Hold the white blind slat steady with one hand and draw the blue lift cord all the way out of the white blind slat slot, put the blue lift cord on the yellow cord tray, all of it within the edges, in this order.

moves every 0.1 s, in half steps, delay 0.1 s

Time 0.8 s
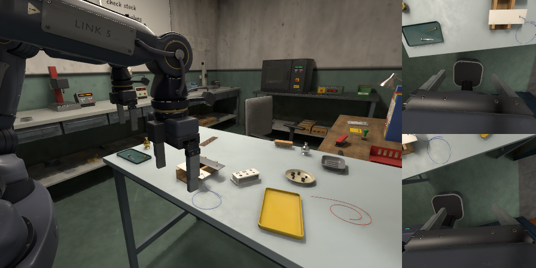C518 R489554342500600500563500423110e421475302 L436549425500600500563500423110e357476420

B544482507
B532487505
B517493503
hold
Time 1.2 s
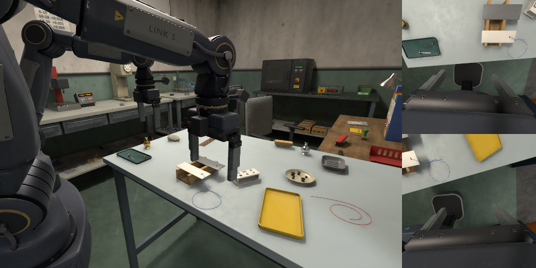C518 R506554349500600500565500424110e440475309 L452549432499600500565501424110e373476426

hold
hold
hold
hold
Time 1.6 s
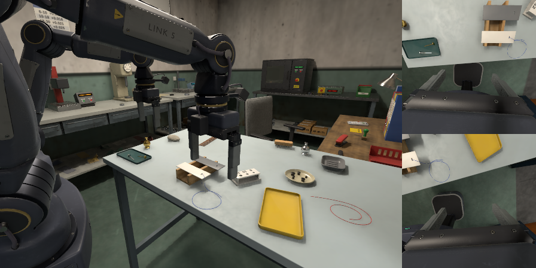C518 R506554349500600500565500424110e441475309 L451549432500600500565500424110e374476426

hold
hold
R495502506502498498497 L504504500500506496500
R493510515504496498489 L514512499500516494494
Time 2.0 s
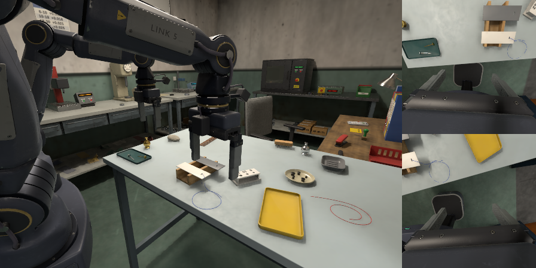C518 R506554350500600500565500424110e442475309 L452549432500600500565500424110e375476426

R490518527508490495500 L528526496499530488500
R487528539511486493475 L542536495501542482489
R482538554515482491500 L550542494500550480500
R477546566517478489481 L553542492500554478484
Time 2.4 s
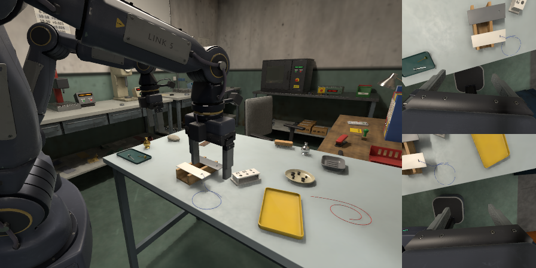C518 R505559356503600506570502429085e442475309 L459555431509600499545495411103e377477428

R476550574519474486500 L553544492498556478500
R476550576521474486486 L552544492498554476495
R476552576523474486500 L553544492498554476500
R476552574521474488485 L553542490500554476495
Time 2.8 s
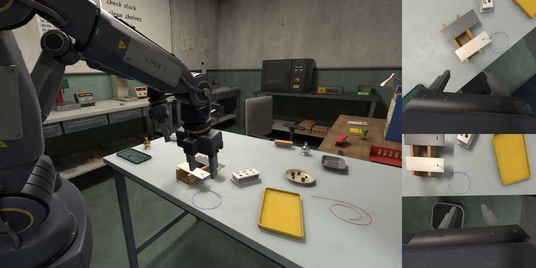C518 R500570371510597521582504443058e444476311 L470565429522597491506490401089e382481433

R474552574521474486500 L553542490500554478500
R474552574521474486487 L551544490500556478496
R476552570521476488500 L551544490498554476500
R477554566519478488493 L551546488498554476495
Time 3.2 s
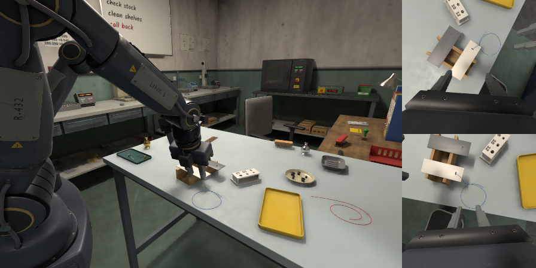C518 R496581387514592537592503460031e450478315 L482574427531593480466492406080e389489441

R480558554515482491500 L553552486500554476500
R485558541511486493500 L553556482500550478500
R492558523508492495500 L544560478499536486500
R495554508504496498500 L536562477499520492500
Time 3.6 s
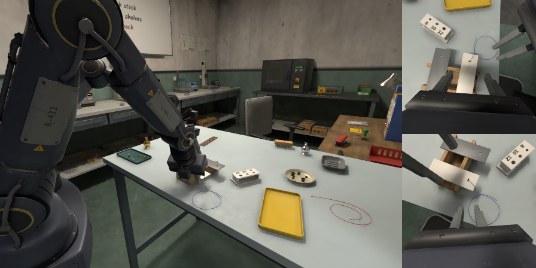C518 R493593397514587547596500471024e460483321 L493585423535587467434498425075e398503450

R496538498 L522548480
R498522498 L511530487
R498510498 L503512494
hold
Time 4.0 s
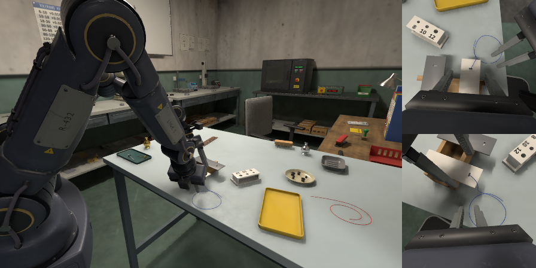C518 R493601398514587548596500472024e467487325 L498595420535587465430500429075e406512450

hold
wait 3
R498496500 L496496500
hold
R496496500
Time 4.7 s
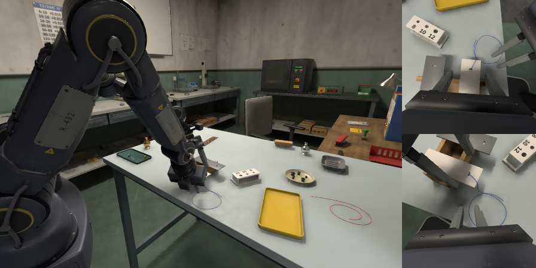C518 R493600397514587548596500472024e467487325 L498594420535587465430500429075e406512450

hold
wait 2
R498502500 L498502496500502500500
R498506502 L499504492
R496508502 L501506492
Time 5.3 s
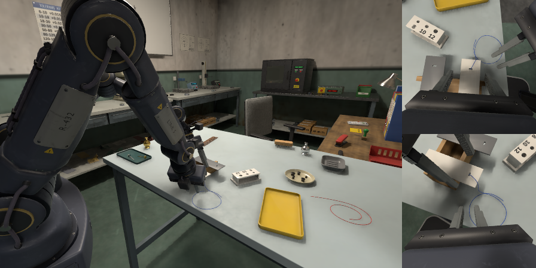C518 R493600397514587548596500472024e466487325 L497595419535587465429500429075e406512450

R496506502 L501506492
R496506500 L499506492500500498500
R496506502 L499506492
R496506500 L502506494500502500500
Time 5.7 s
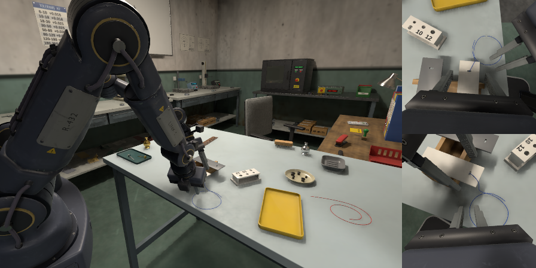C518 R492602398514587548596500472024e467488327 L498596418535587464429500429075e407512450

R496506500 L502506494
R498508498 L502508496
R498508500 L502508496
R498506500
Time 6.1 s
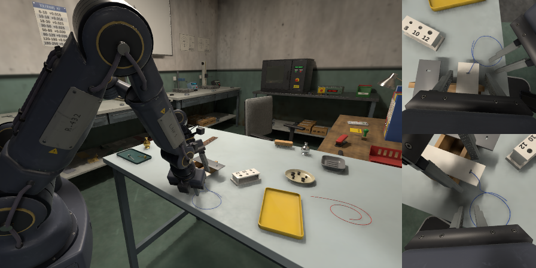C518 R492604398514587548596500472024e468489328 L499598416535587464428500430075e408514449

R498506500
R498506500
R498506500
R498498500
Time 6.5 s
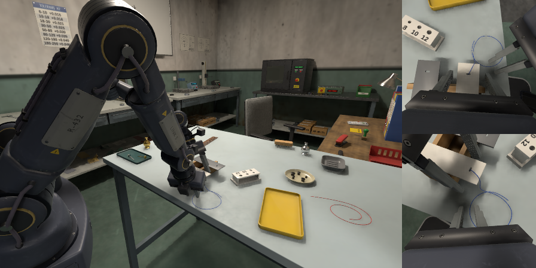C518 R492605398514587548596500472024e469489329 L499599416535587464428500430075e409514449

hold
hold
hold
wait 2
R498498500500500500476 L498498500500500500471
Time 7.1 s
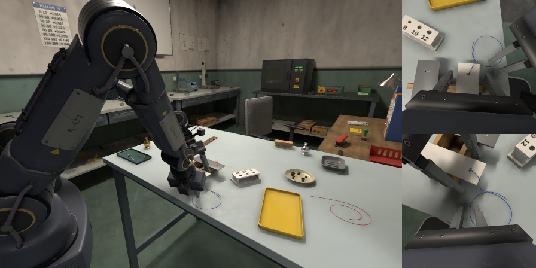C518 R492605398514587548596500472024e469489329 L499599416535587464429500430075e408514449

hold
hold
hold
hold
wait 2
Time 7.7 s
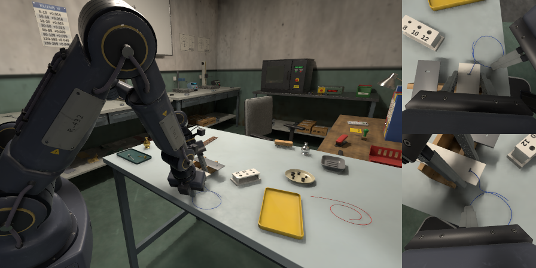C518 R492605398514587548596500472000e469489329 L499599416535587464429500430050e409514449

hold
hold
L498498500500500500495
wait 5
R498490498
R498480498
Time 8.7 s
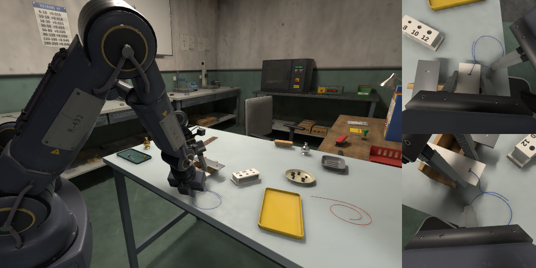C518 R492605398514587548596500472000e469489329 L499599416535587464429500430050e409514449

R500460498
R502444498
R506426496
R509414491
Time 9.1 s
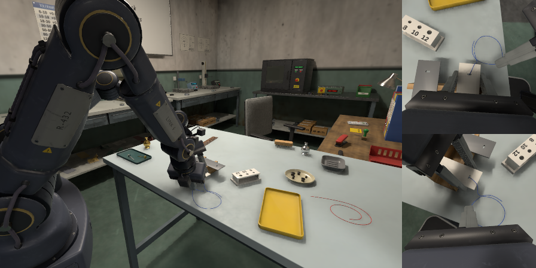C518 R493597398514587548596500472000e465486324 L499599416535587464428500430050e409514449

R515406487
R517406485
R521406482
R520406480
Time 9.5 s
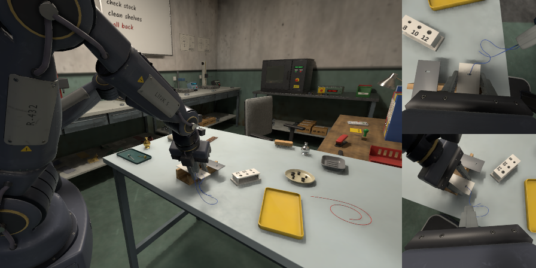C518 R496578395514587548596500472000e455480315 L499599416535587464428500430050e409514449

R520404480
R521406482
R519408484
R515410487
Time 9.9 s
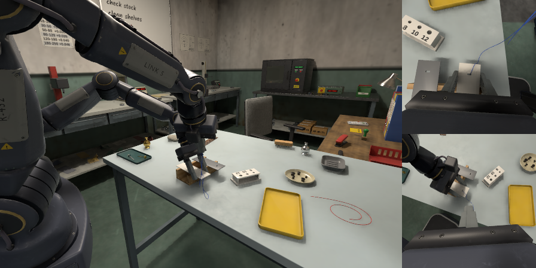C518 R501558391514587548596500472000e445477309 L499599416535587464428500430050e409514449

R511410489
R509414491
R507416493
R505418494
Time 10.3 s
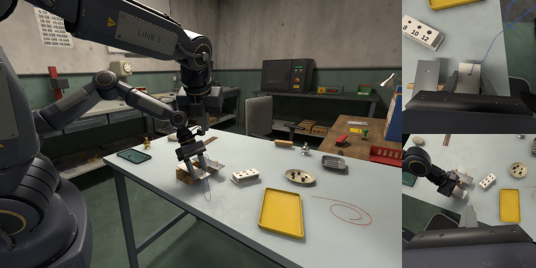C518 R504540388514587548596500472000e440475307 L499599416535587464429500430050e409514449

R504420496
R504418496
R504418496
R506418496
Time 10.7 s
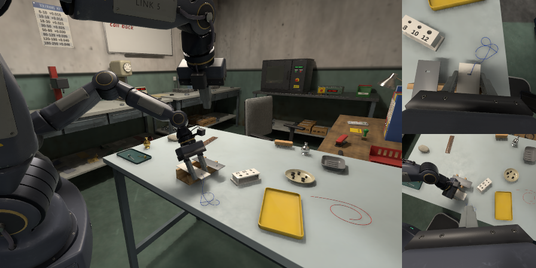C518 R505524387514587548596500472000e438475307 L499599416535587464429500430050e409514449

R504426496
R502438496
R500454498
R500468498
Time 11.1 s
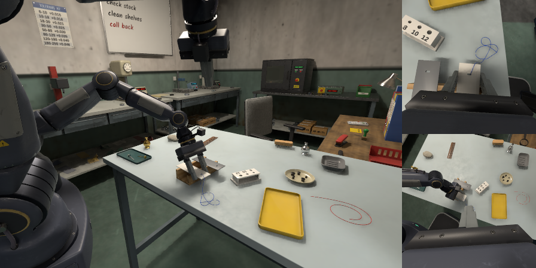C518 R506509386514587548596500472000e440475308 L499599416535587464429500430050e409514449

hold
R498494500
hold
hold
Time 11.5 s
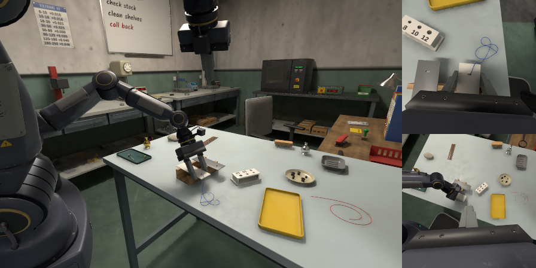C518 R507507386514587548596500472000e441475308 L499599416535587464428500430050e409514449

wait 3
R494500498
hold
R496498500
hold
hold
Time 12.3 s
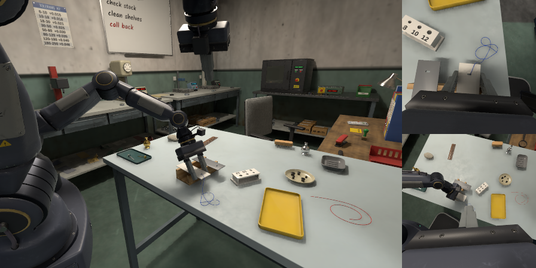C518 R506507386514587548596500472000e440475308 L499599416535587464428500430050e409514449

R496508500498496498500
R498522502496492498510
R500542506492486499507
R501562508488478497508
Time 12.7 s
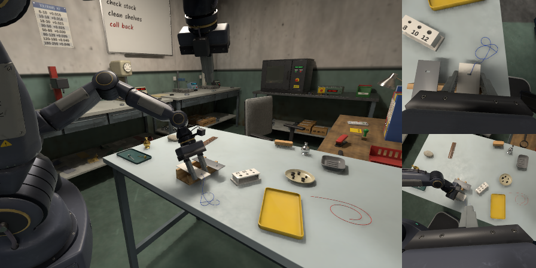C518 R507509386513587547597499475000e441475309 L499599416535587464429500430050e409514449

R503578510486472497500
R503588512484468497509
R505590512484468497500
R503590512484468495504
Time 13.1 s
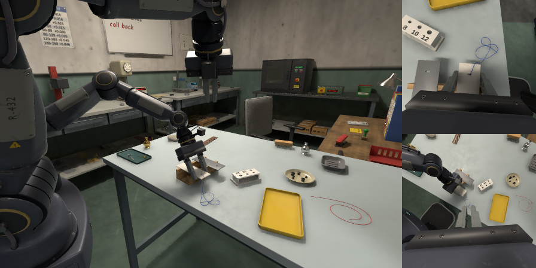C518 R508524388506591540600496493008e447477311 L499599416535587464429500430050e409514449

R503588510484468495500
R503590512484466495503
R505592512484468497500
R505590512484468495500
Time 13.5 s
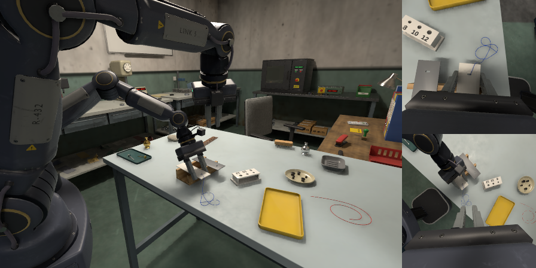C518 R509543391500595530598495517015e456481316 L499599416535587464429500430050e409514449

R505590510484468495500
R505588510484468495505e553536532
R505592512484468497500
R505592514484472497500
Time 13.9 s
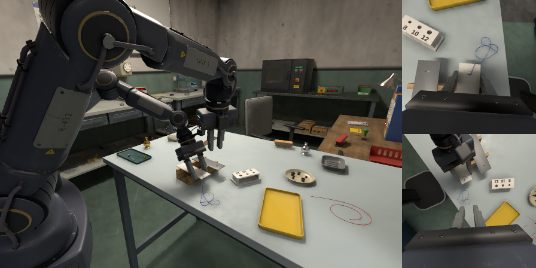C518 R511562393497598518592496540020e466486322 L499599416535587464429500430050e409514449

R501590514488476497500
R495590514490480497500
R491584513494488497500
R487578515
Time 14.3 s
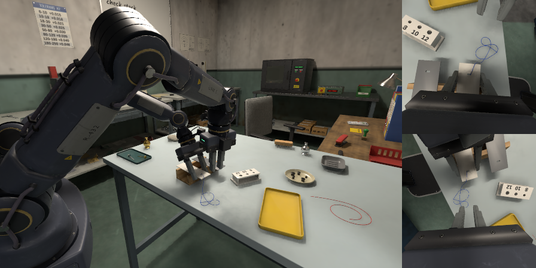C518 R512582396495600507583500556020e475494330 L499599416535587464429500430050e409514449

R485574515500498498500
R485566515
R489546511500500500500
R493528507
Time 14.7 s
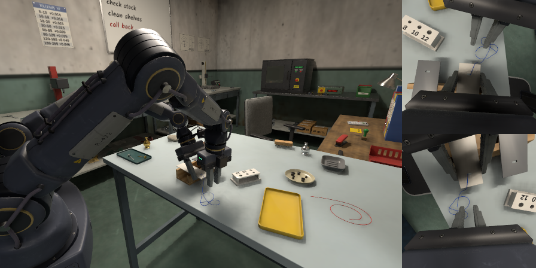C518 R509598399496600506581499559020e479500335 L499599416535587464429500430050e409514449

R496510502
hold
hold
R498498500
hold
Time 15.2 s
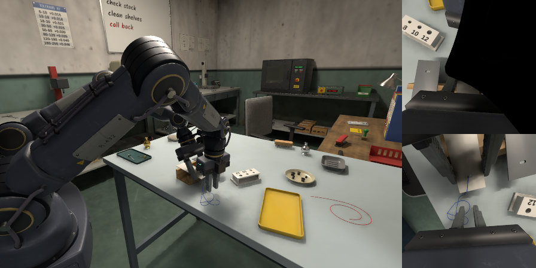C518 R509601400496600506581500558020e480502337 L499599416535587464429500430050e409514449

hold
R500498500
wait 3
R496500500
R496504500
R498508500
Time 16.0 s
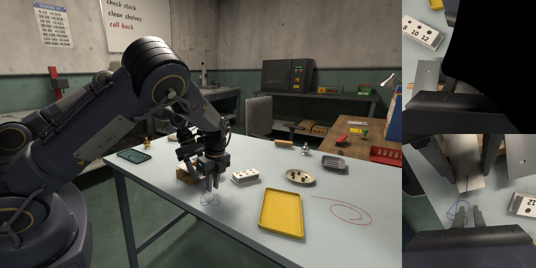C518 R509602400496600506581500558020e480502337 L499599416535587464428500430050e409514449

R498510500
R498508498
R498508498
R498508498
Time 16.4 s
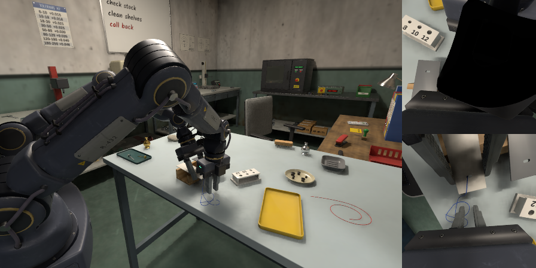C518 R509604400496600506581500558020e481503337 L499599416535587464429500430050e409514449

R498510500
R498508500
R498506500
R498506500
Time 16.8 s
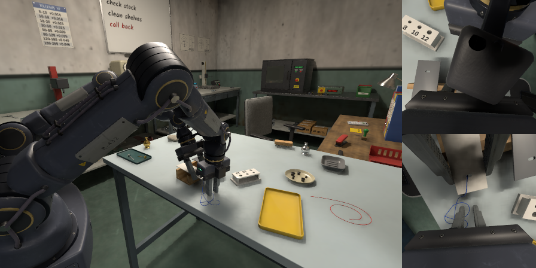C518 R509606400496600506581500558020e482504338 L499599416535587464429500430050e409514449

R496506500
R496506500
R498498500
hold
hold
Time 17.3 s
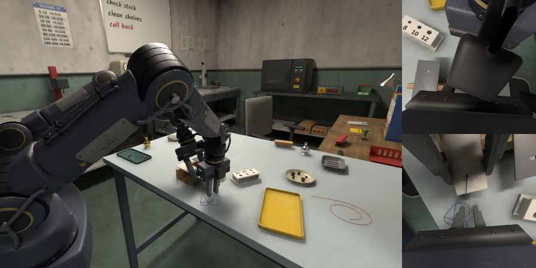C518 R509607400496600506581500558020e482504338 L499599416535587464428500430050e409514449

hold
hold
hold
R496498500500500500480
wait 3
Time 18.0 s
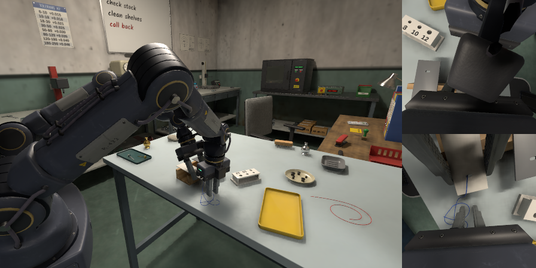C518 R509607400496600506581500558010e482504338 L499599416535587464428500430050e409514449

hold
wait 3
R498490498500500498500
R498476498502500496500
R500454500503500494500
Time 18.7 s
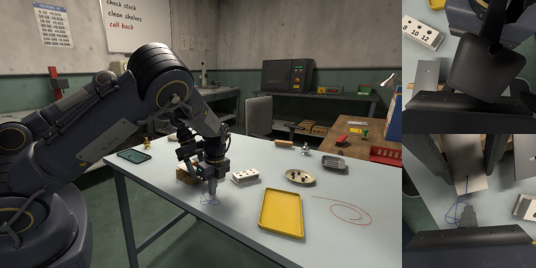C518 R509606400496600506581500558000e482504338 L499599416535587464429500430050e409514449

R502436500503500492500
R504418496503500490500
R505404494505502490500
R507398489505502488500
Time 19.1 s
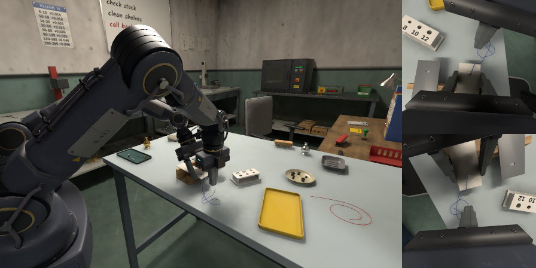C518 R510594400502600508581494558000e476497334 L499599416535587464428500430050e409514449

R509396487507500487500
R511396485507500487500
R513396483505502488500
R511396485505502488500
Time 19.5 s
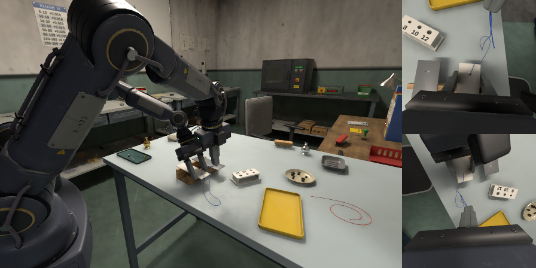C518 R512573397511599513581484557000e467487326 L499599416535587464428500430050e409514449

R511396485505500488500
R513396485507500487500
R511398485507502487500
R509402489505502488500
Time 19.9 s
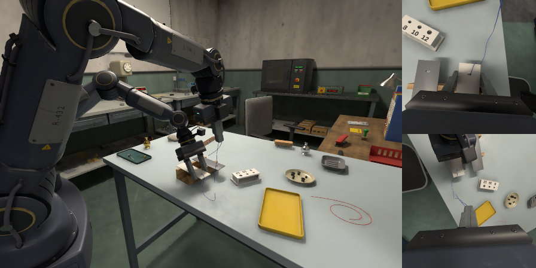C518 R515552394520597517579474556000e458482321 L499599416535587464428500430050e409514449

R507404491505500488500
R505406494505500488500
R503408494505502490500
R504408496505502490500
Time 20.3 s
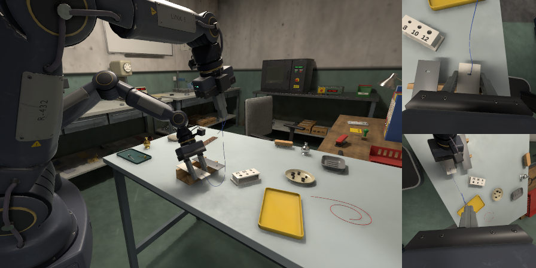C518 R517532392528594520577465554000e452479317 L499599416535587464428500430050e409514449

R502412498505500490500
R502412496505500488500
R504412496505502488500
R504412496505502490500
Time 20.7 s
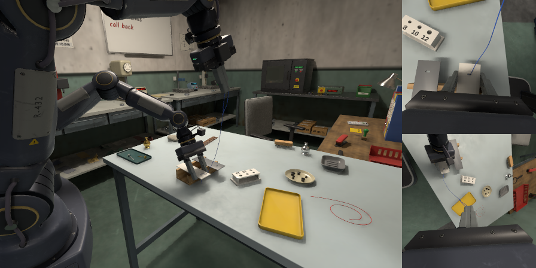C518 R518511391537590524574456552000e449477317 L499599416535587464429500430050e409514449

R502414498503500490500
R502418498503500490500
R502426498505502490500
R502446498
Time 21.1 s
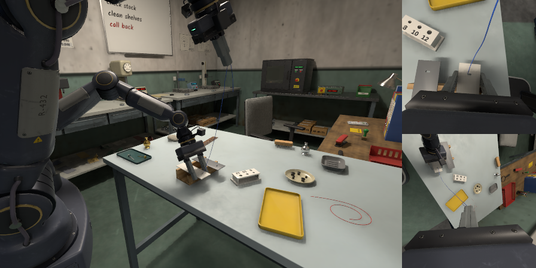C518 R519496390542587526571451550000e450477319 L499599416535587464429500430050e409514449

R500466498502500496500
R498484500
hold
hold
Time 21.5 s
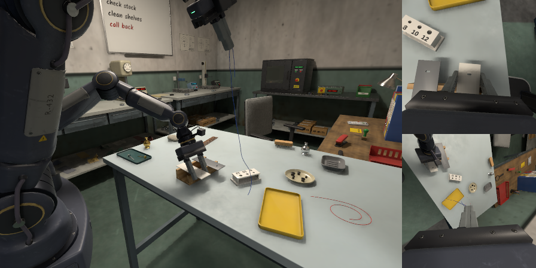C518 R520488390545585527570447549000e450477321 L499599416535587464429500430050e409514449

hold
hold
hold
hold
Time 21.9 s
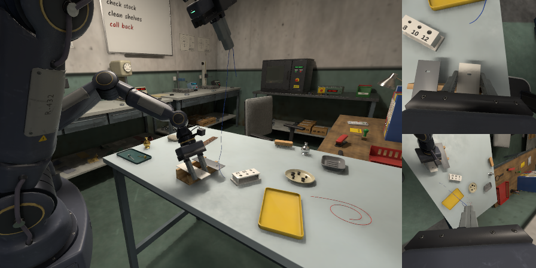C518 R520488390545585527569447549000e450477321 L499599416535587464428500430050e409514449

hold
hold
hold
hold
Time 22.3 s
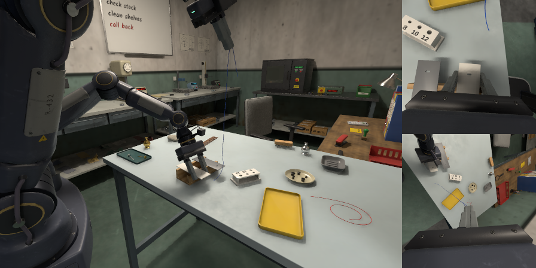C518 R520488390545585527570447549000e450477321 L499599416535587464429500430050e409514449

hold
hold
hold
hold
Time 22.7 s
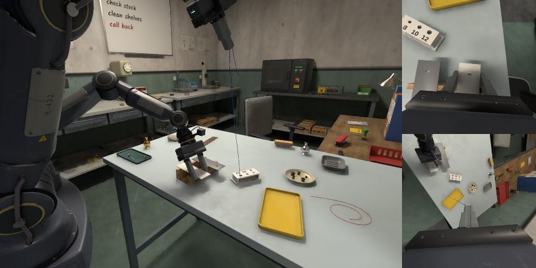C518 R520488390545585527570447549000e450477321 L499599416535587464429500430050e409514449

hold
hold
hold
hold
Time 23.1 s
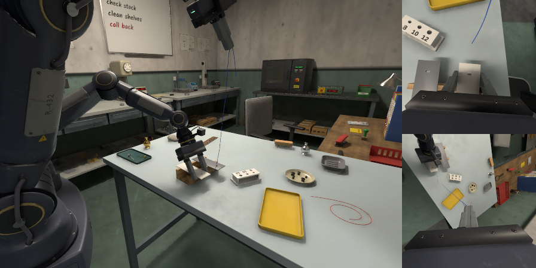C518 R520488390545585527570447549000e450477321 L499599416535587464429500430050e409514449

hold
hold
hold
hold
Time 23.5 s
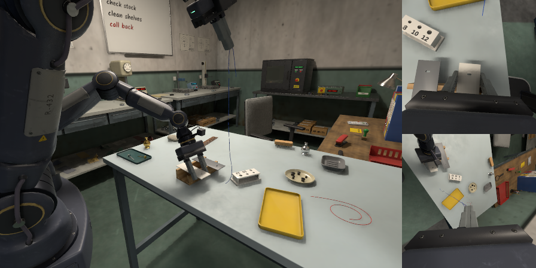C518 R520488390545585527570447549000e450477321 L499599416535587464429500430050e409514449

hold
hold
hold
hold
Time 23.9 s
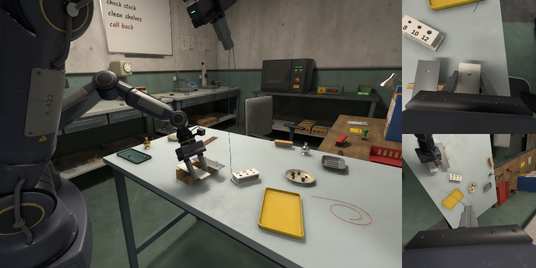C518 R520488390545585527570447549000e450477321 L499599416535587464429500430050e409514449

hold
hold
hold
hold
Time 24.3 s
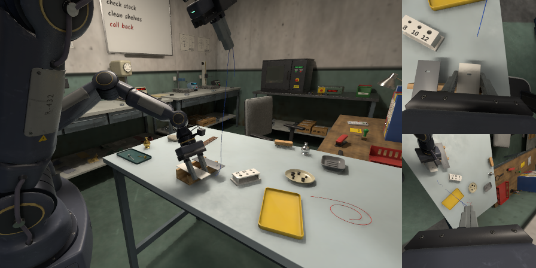C518 R520488390545585527570447549000e450477321 L499599416535587464429500430050e409514449

hold
hold
hold
hold
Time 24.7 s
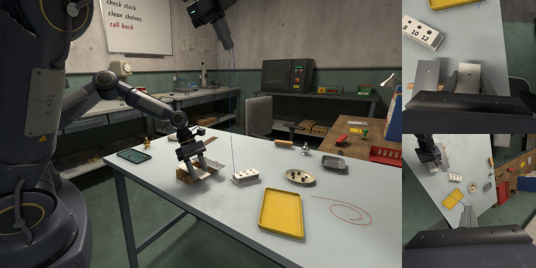C518 R520488390545585527570447549000e450477321 L499599416535587464429500430050e409514449

hold
hold
hold
hold
